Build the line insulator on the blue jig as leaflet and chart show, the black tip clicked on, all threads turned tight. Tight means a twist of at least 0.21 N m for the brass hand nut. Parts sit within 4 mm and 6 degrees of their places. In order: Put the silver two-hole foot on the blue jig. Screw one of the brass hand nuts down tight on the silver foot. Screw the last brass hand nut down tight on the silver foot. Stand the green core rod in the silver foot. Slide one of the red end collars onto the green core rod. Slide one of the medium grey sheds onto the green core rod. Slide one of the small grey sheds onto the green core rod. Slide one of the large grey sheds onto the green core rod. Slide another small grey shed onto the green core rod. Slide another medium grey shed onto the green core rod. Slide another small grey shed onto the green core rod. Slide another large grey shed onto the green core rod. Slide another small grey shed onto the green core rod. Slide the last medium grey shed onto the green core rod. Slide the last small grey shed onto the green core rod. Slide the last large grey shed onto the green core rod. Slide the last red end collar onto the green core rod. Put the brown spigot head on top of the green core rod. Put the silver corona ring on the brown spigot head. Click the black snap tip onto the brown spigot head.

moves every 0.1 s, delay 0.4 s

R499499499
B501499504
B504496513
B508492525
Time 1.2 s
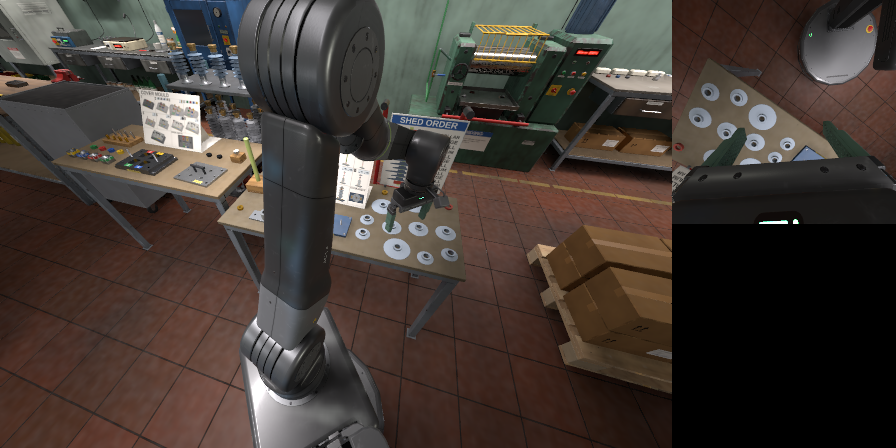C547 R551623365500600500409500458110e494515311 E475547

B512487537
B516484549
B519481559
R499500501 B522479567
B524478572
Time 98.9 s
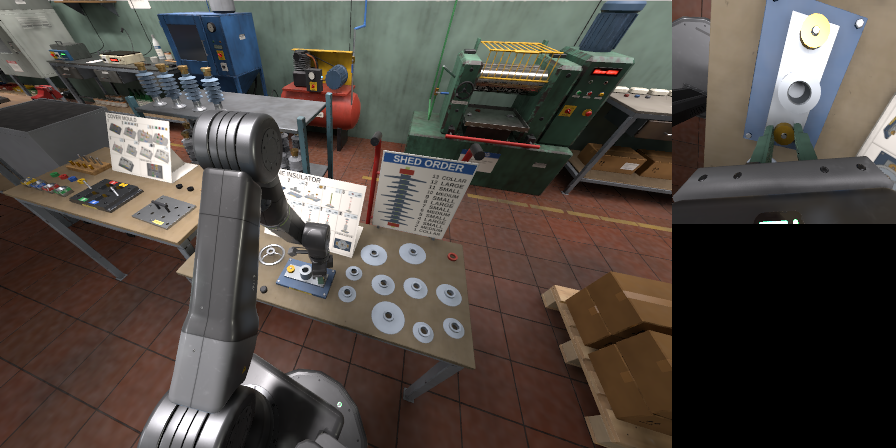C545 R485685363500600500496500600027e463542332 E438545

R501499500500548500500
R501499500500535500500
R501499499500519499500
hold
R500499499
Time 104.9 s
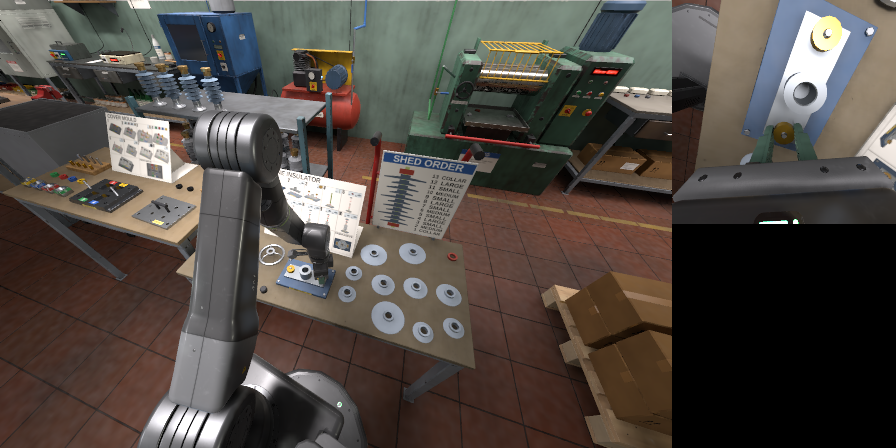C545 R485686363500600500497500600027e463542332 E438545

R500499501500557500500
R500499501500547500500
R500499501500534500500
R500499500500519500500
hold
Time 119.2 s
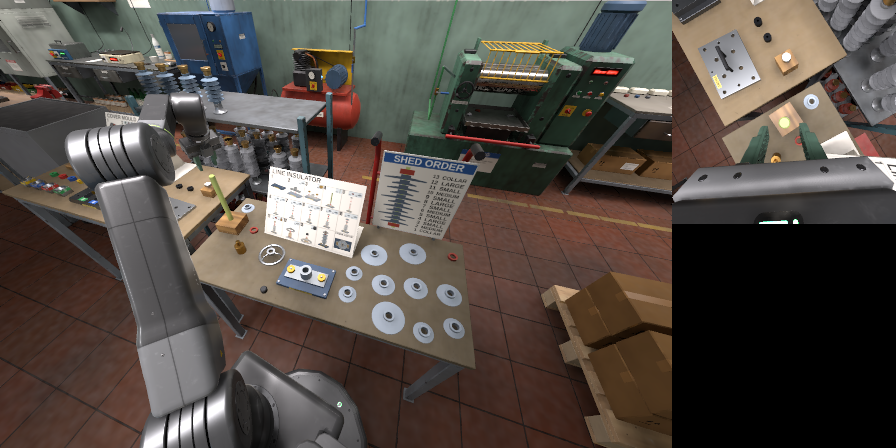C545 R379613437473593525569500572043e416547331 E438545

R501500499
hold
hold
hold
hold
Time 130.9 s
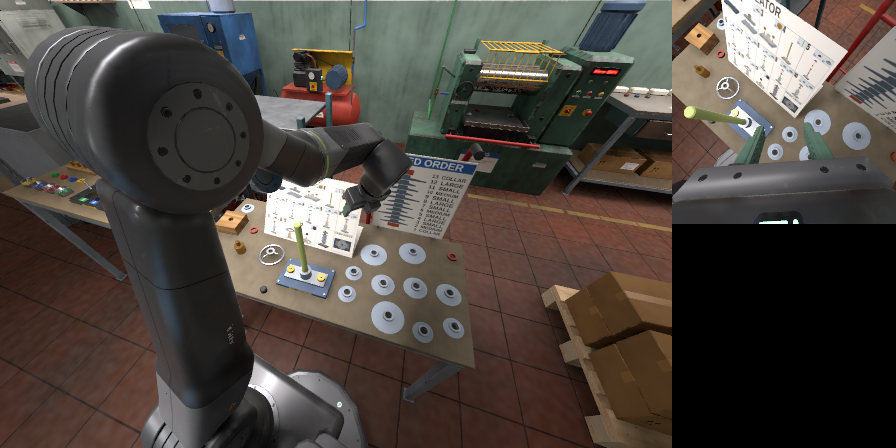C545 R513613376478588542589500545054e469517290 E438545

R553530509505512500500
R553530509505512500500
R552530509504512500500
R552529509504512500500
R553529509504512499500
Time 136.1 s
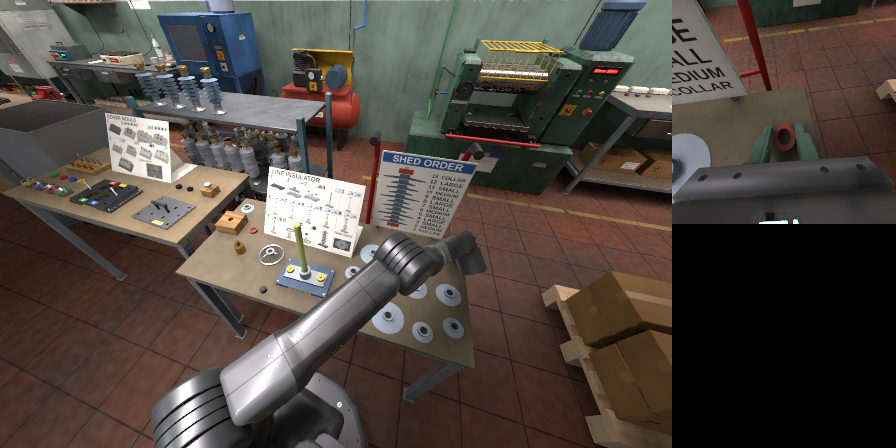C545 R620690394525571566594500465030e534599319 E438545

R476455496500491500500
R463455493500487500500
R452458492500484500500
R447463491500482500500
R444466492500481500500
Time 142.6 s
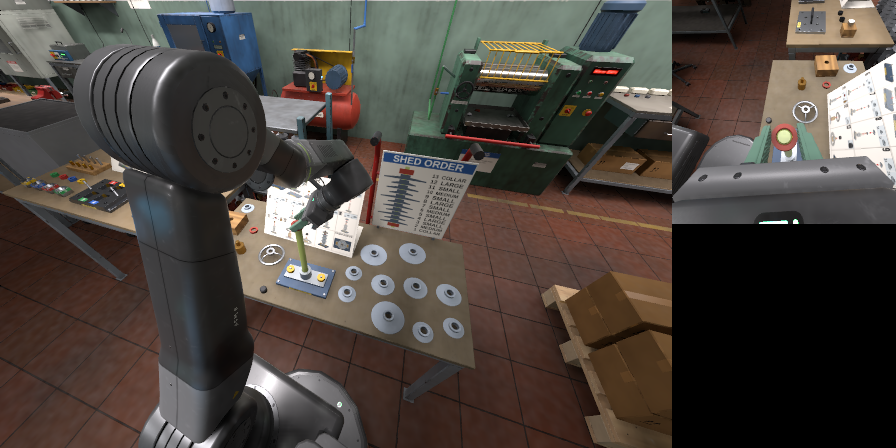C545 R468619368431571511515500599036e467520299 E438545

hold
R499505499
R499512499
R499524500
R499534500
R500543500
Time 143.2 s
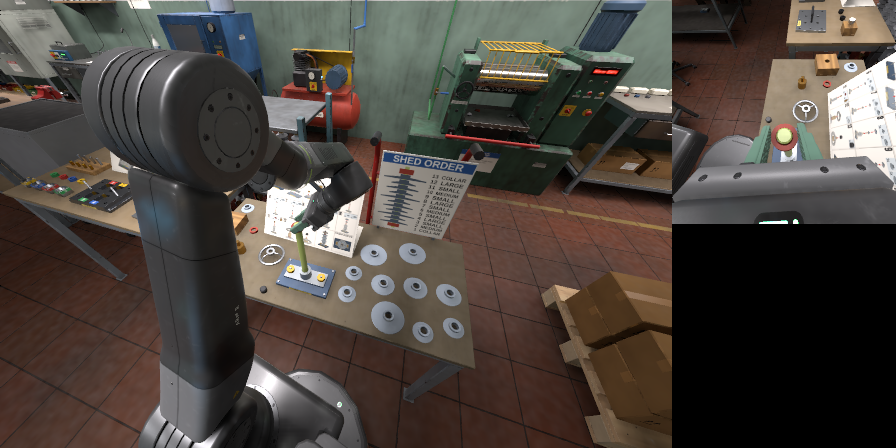C545 R468620367431571511515500599036e467520300 E438545

R500548499
R499551499
R499551500
R499551499
R500550499
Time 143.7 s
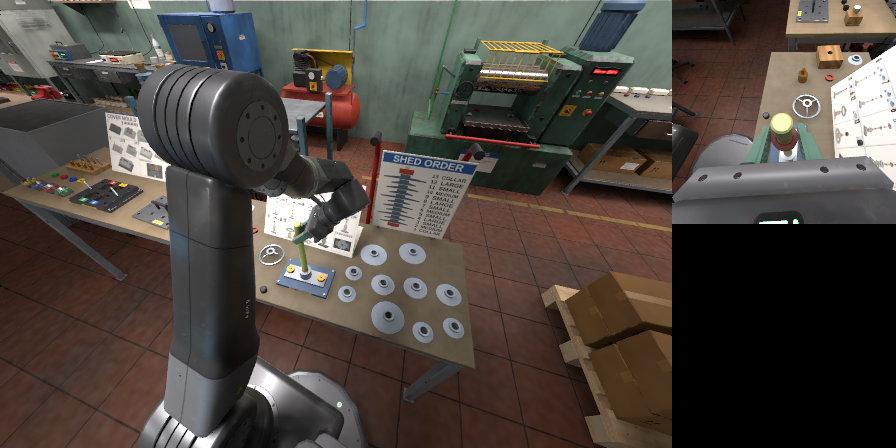C545 R468635368430571511515500599036e471525308 E438545

R500544500
R499534500
R499523499
R499515499
R500508499
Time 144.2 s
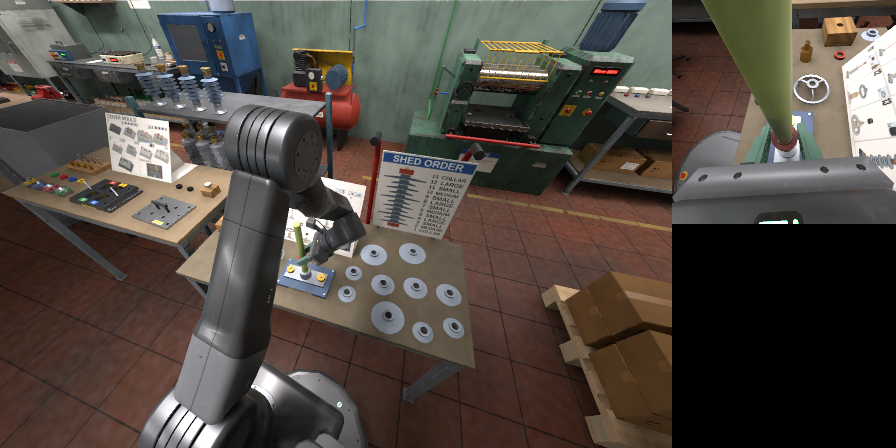C545 R468663368430571510515500599036e479539324 E438545

R500504500500500500518
hold
R499500499
hold
hold
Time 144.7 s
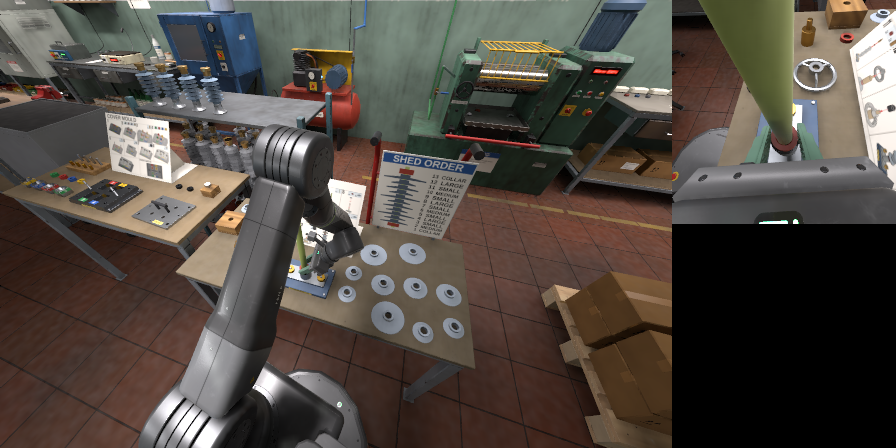C545 R468675367431571511515500599036e483547331 E438545

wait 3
R505498499
R512495498500500500497
R524490496
R535487494
R547486493
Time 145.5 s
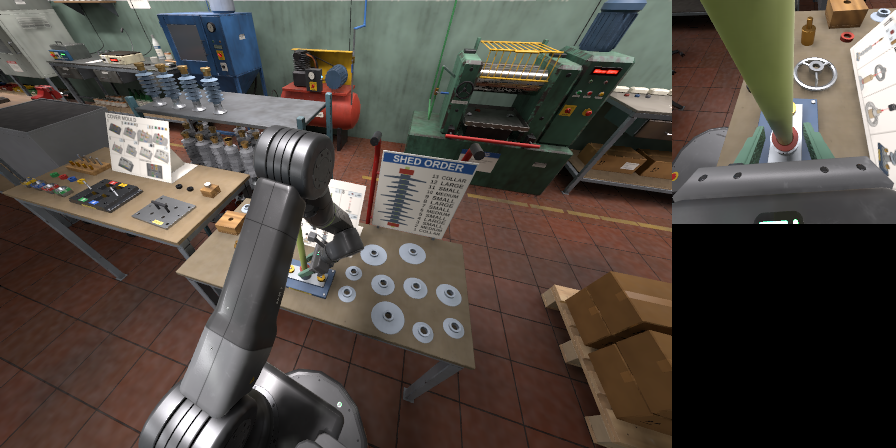C545 R468675367430571511515500599054e483548331 E438545

R556487494
R560489494
R561492494
R561495494500500500500
R561498495
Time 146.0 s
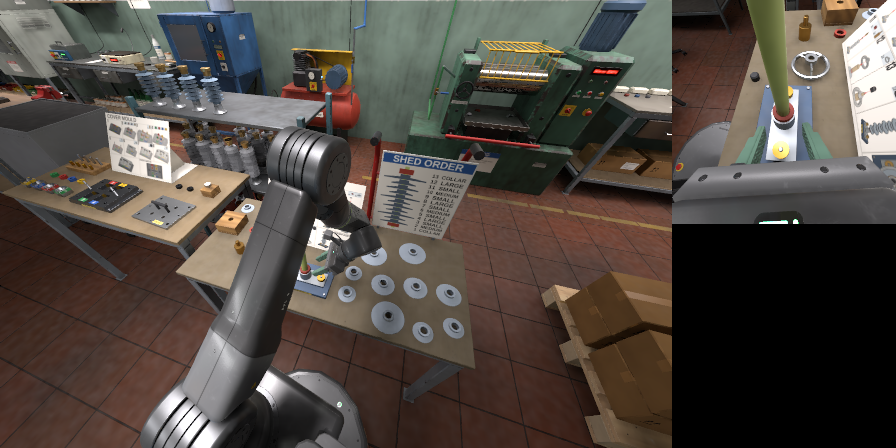C545 R484670365430571511515500599051e491547326 E438545

R559505495
R555512496
R544519496
R531523497
R517521499
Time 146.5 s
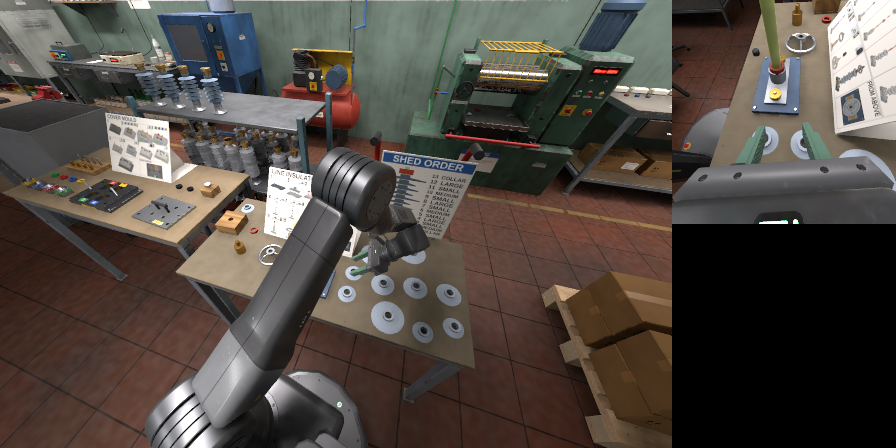C545 R517666363430571511515500599051e507554321 E438545

R507516500
R501509500
R499505499
hold
hold
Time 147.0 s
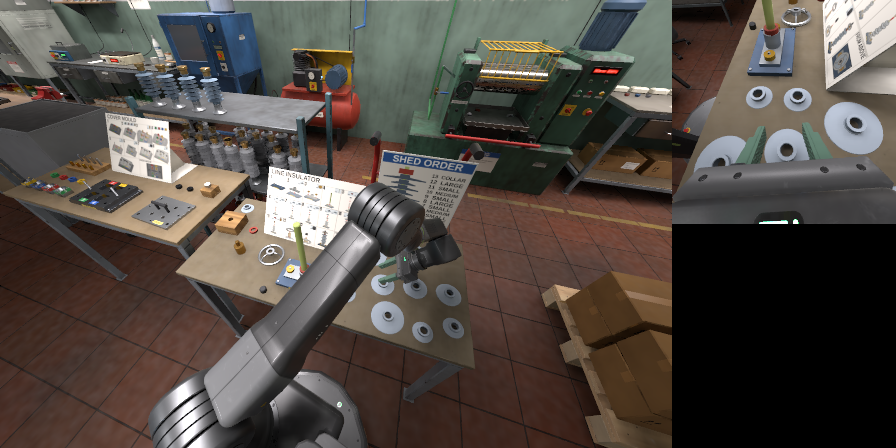C545 R538676361430571511515500599051e520570321 E438545

hold
hold
hold
hold
R501504500
R502509499
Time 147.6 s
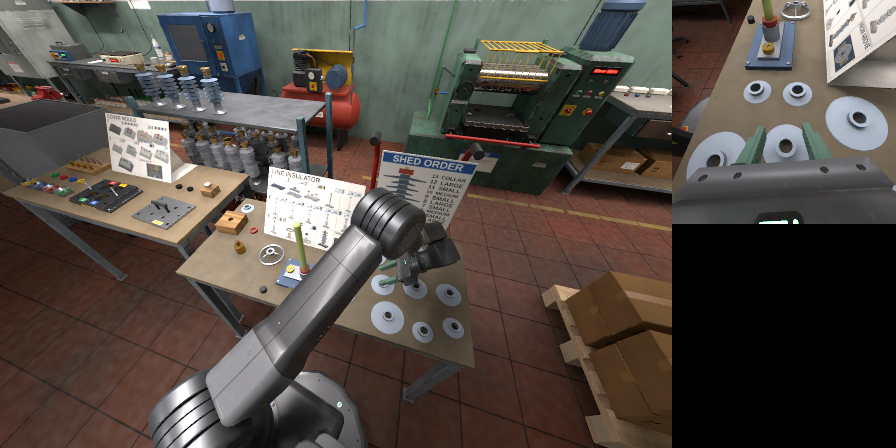C545 R539679361430571511515500599051e521572321 E438545

R503515499
R502518499
R501517499
R500511500
R499506500
R498503500
hold
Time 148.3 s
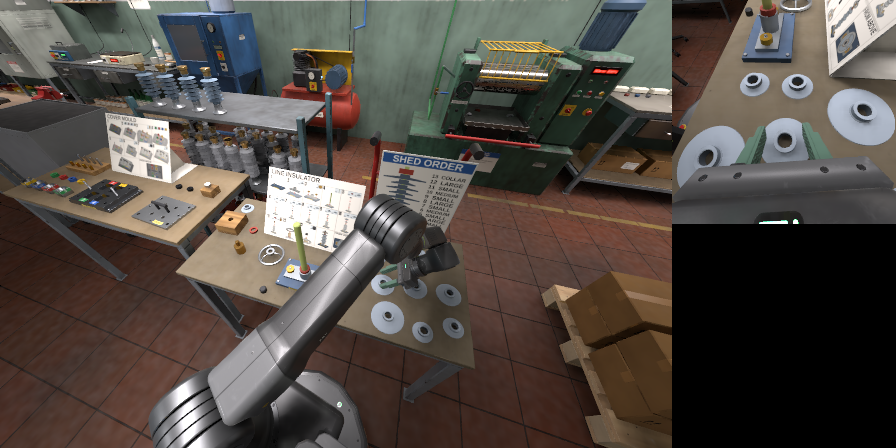C545 R541685361430571511515500599051e523577322 E438545

hold
R499499499500500500478
hold
hold
hold
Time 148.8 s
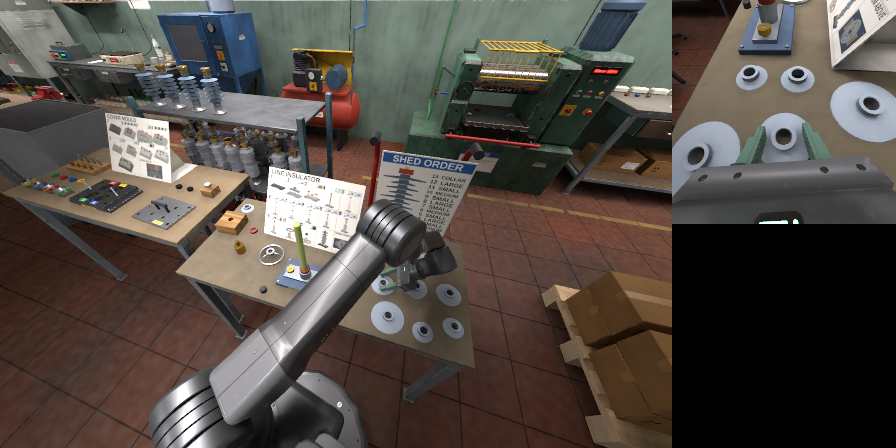C545 R541689361430571511515500599051e524580323 E438545

hold
R499500500
hold
hold
R499494500
R498486500
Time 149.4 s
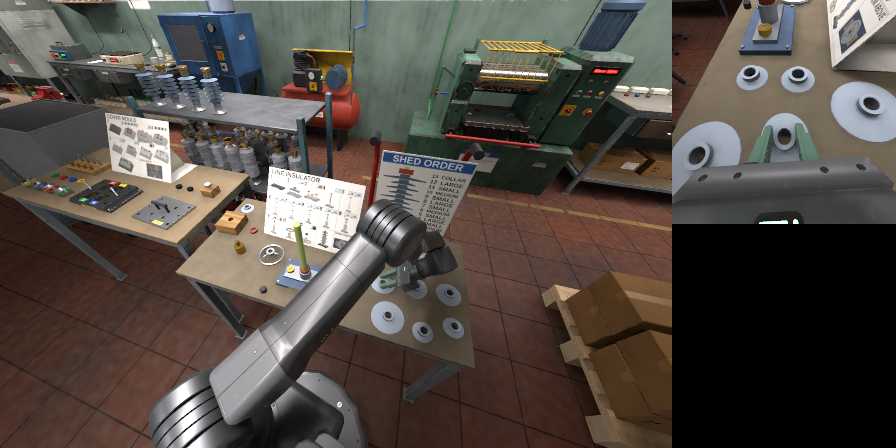C545 R541689361430571511515500599030e524580323 E438545

R496471500
R493459500
R484449502
R474444503
R467444503
R464446503
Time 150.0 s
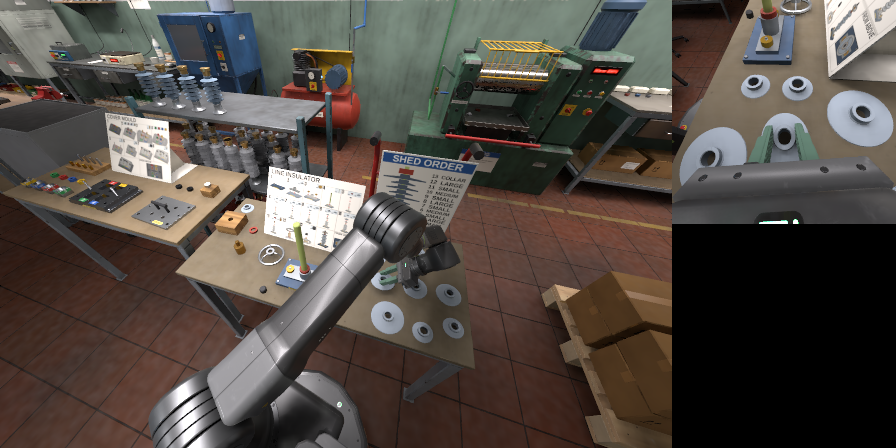C545 R540683361430571511515500599030e522575322 E438545

R462446503
R461446503
R461447503
R461447503
R460447503
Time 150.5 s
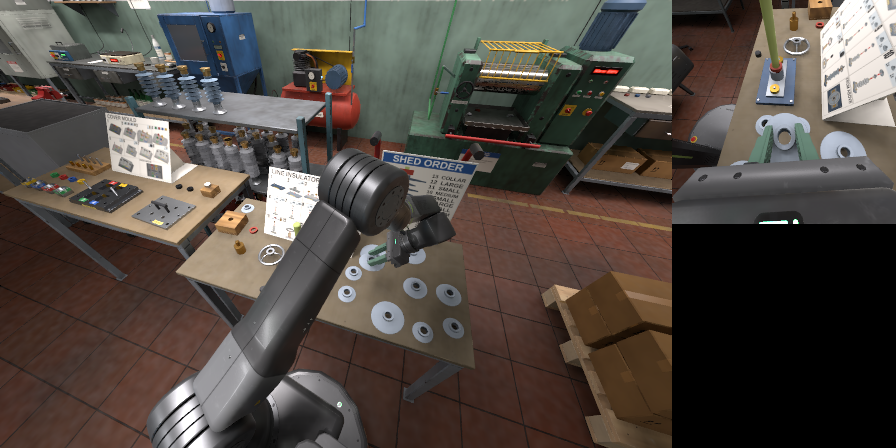C545 R525651362431571511516500599030e508551316 E438545

R459449503
R456452503
R453455504
R448464504
R444476505
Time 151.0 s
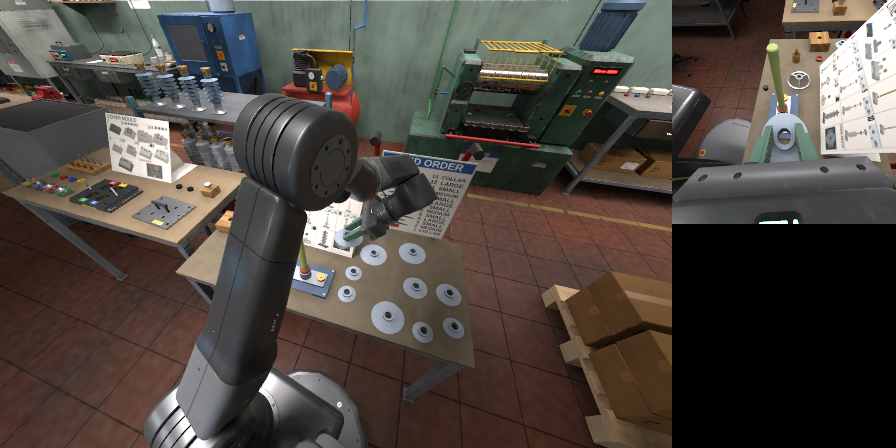C545 R504623364431571511516500599030e488531306 E438545

R450493504
R460508503
R475514502
R488514501
R496510500
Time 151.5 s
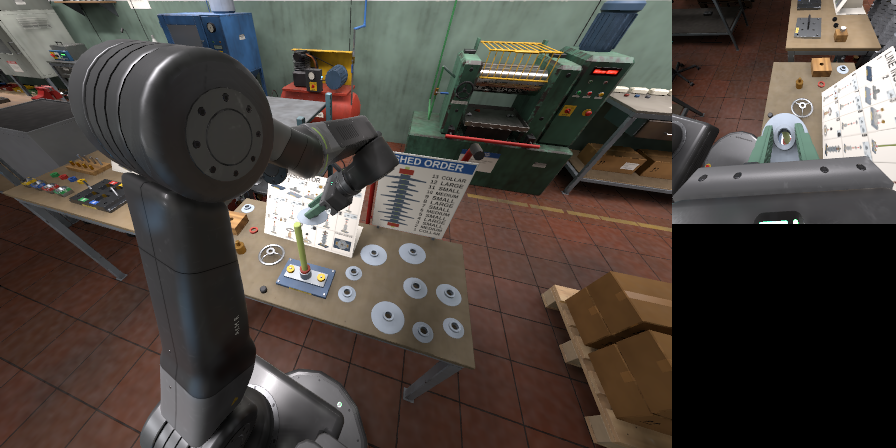C545 R478605367431571511515500599030e470519295 E438545

R499506499
R499502499
hold
hold
hold
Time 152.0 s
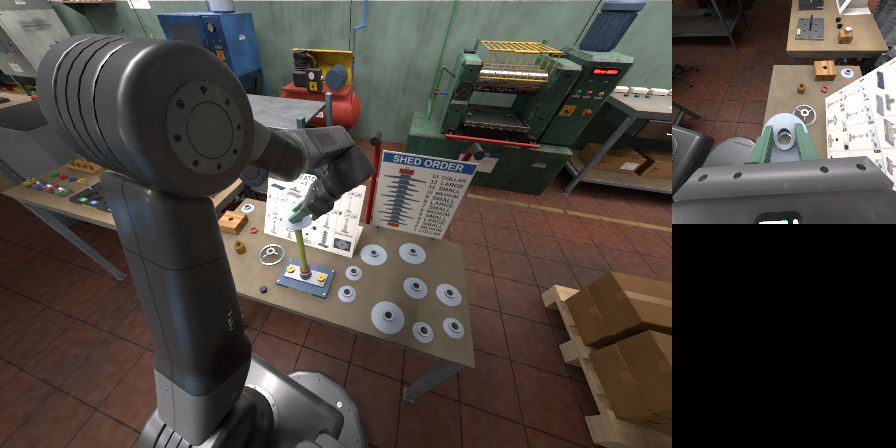C545 R468611368430571511515500599030e466518295 E438545

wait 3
R499503499
R499506499
R499507500
R498506500
R498505499
R499503498
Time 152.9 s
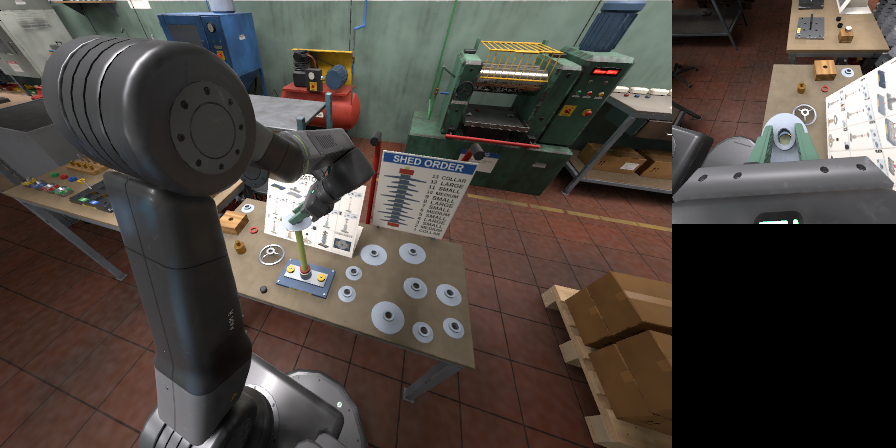C545 R468612368430571511515500599030e466518296 E438545

R500502499
R499503500
R499504500500500500496
R499505499500500500504
R499506499
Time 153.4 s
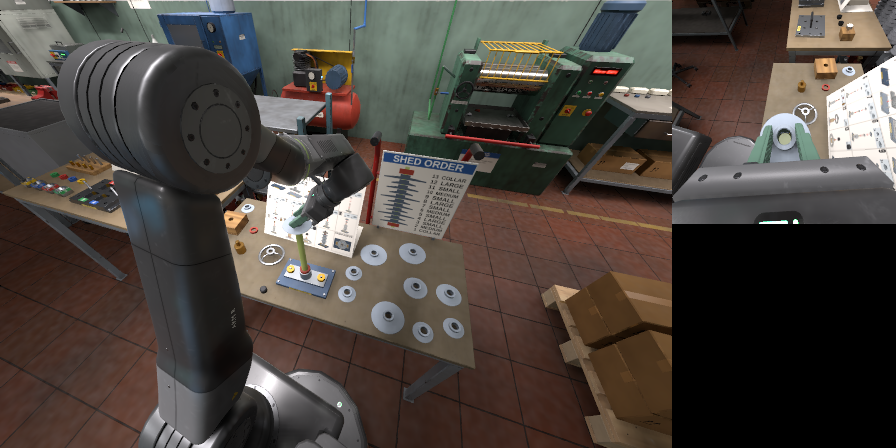C545 R468615368430571511515500599031e466519297 E438545

R499506499500500500504
R499505500
R499503500
R499502499
hold
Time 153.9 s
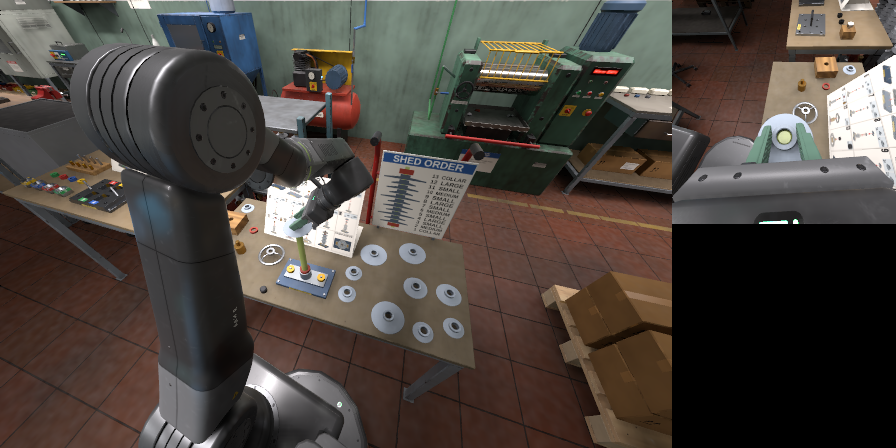C545 R468618368430571511515500599034e467520298 E438545

hold
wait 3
R499504499
R499511499
R499522500
R499532500
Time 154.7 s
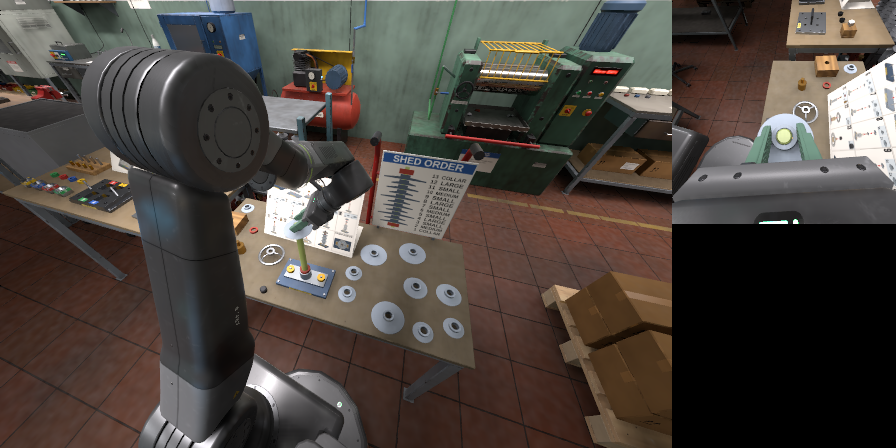C545 R468619368430571511515500599035e468520299 E438545

R499541499
R499546499
R499549499
R499549499
R499548499
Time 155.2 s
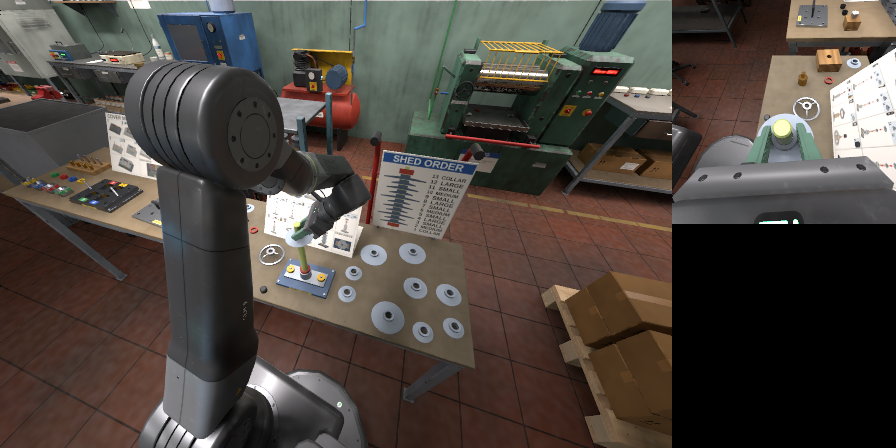C545 R468631368430570511515500599035e470523304 E438545

R499546499
R500540499
R500532500
R499521500
R499513499
